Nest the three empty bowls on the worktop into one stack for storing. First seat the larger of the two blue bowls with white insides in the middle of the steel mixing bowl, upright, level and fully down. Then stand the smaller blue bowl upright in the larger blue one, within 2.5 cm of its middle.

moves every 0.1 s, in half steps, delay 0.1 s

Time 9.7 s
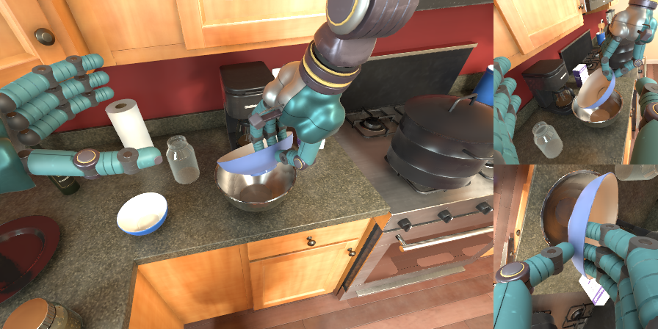C542 R512592361476590536449457575003t500483729i537520734m500515732r463521735e575439257 L436553342577507563559526424202t500620732i537383734m500383734r463383734e428469232

R504552498
R506570500
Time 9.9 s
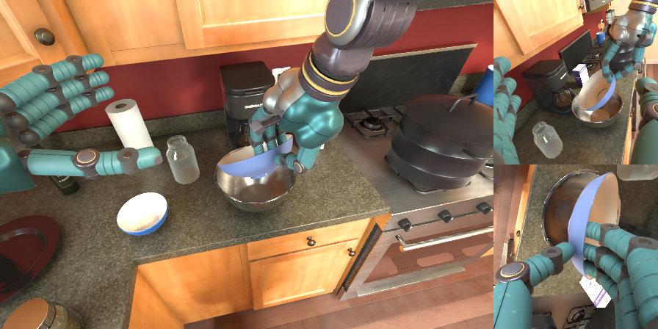C542 R512596361476590536449457575003t500483729i537520734m500515732r463521735e574440259 L436552342577507563559527424202t500620732i537383734m500383734r463383734e428468232

R506576498
R505572496
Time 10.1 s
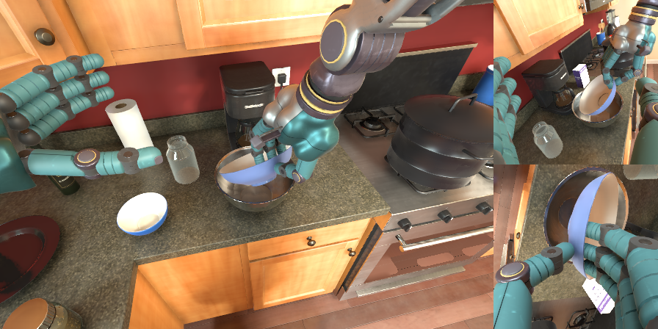C542 R512607362476590536449457575003t500483729i537520734m500515732r463521735e571444267 L436553343577507563559526424202t500620732i537383734m500383734r463383734e428468232

R505560496
R505540496503498503500
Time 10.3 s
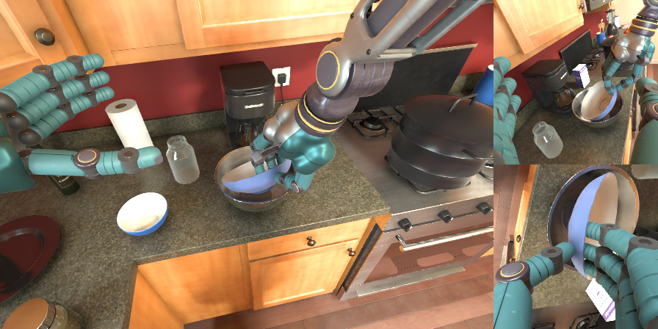C542 R512613362476590536449457575003t500483729i537520734m500515732r463521735e570446269 L436553343577507563559526424202t500620732i537383734m500383734r463383734e428468232

R505526496
R505518496t500508498m500494498r500486494
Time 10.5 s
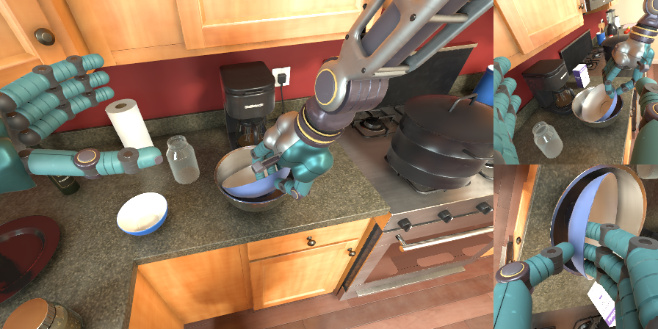C542 R512618362476590536449457574003t500483729i537520734m500515732r463521734e569449275 L436553343577507563559526424202t500620732i537383734m500383734r463383734e428468232

R503514497
hold
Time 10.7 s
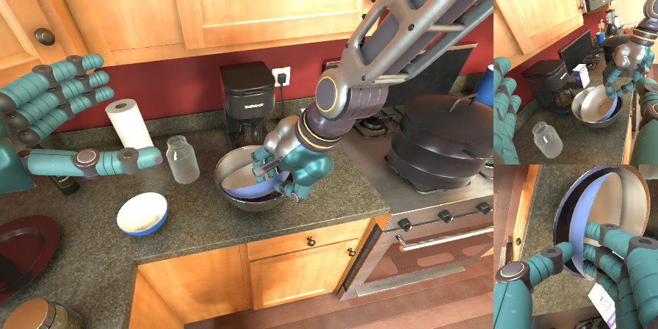C542 R512620361475590536449456574003t500482730i537519733m500513732r463520734e569450276 L436552342577507563559527424202t500620732i537383734m500383734r463383734e428468232

hold
R504496498t500511496i500490496r500488495
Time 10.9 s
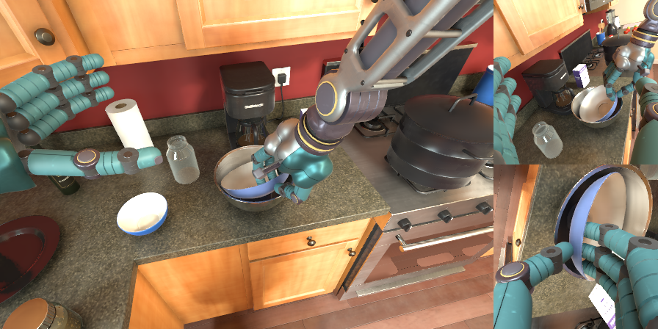C542 R512620361475590536449456574003t500482731i537518733m500513732r463519734e569450277 L436553343577507563559526424202t500620732i537383734m500383734r463383734e428468232

hold
R504496498
R504496498500502500500t500509497i500492497m500497498r500490496
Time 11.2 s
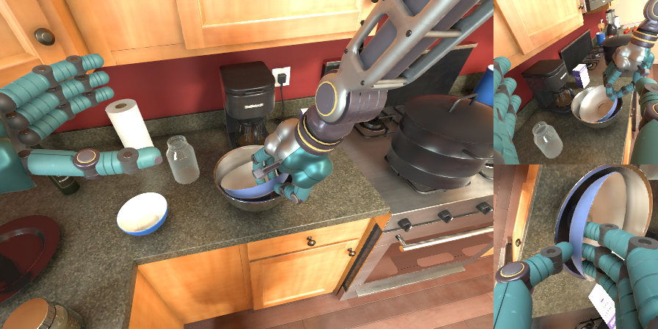C542 R512621361475590536449456574003t500482731i537518733m500513732r463520734e569450277 L436553342577507563559526424202t500620732i537383734m500383734r463383734e428468232

R503494501t500504499i500497499m500499500r500496499
R499490503500500500500t500499500i500501500m500501500r500501500
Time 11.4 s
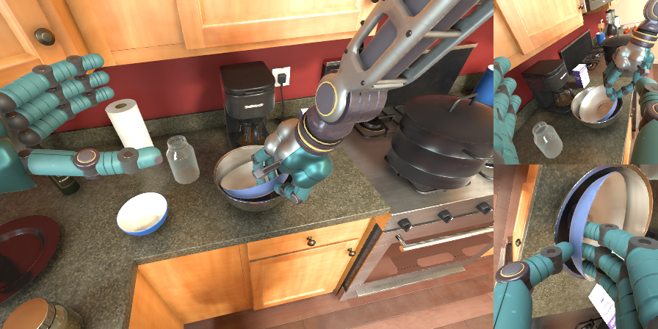C542 R512621362476590536449456574003t500481731i537518733m500513732r463520734e569450277 L436552342577507563559526424202t500620732i537383734m500383734r463383734e428468232

R501482502t500499500i500502500m500501500
R503474497t500501500i500499500m500499500r500499500
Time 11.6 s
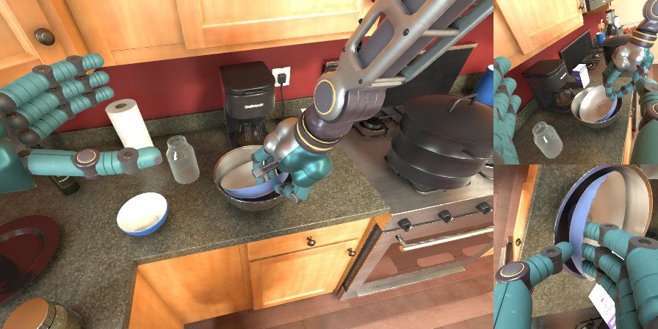C542 R512620362476590536449457574005t500480731i537519734m500514732r463521734e569450276 L436553342577507563559526424202t500620732i537383734m500383734r463383734e428468232

R511470485t500500499i500500499m500500499r500499499
R517470473t500499499i500500499m500501499r500500499
